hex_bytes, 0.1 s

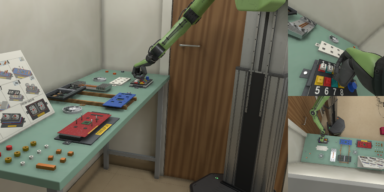R -21 424 1798, -8 100 2, -83 -8 56, 0, tips 17 42 104, 20 54 106, 6 43 71, -10 40 62. Base. Camera 454, 1 28 96, 100 -3 0

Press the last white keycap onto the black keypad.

8058077A27F2822800FFF8027E4802802813802800800800800800800800800800
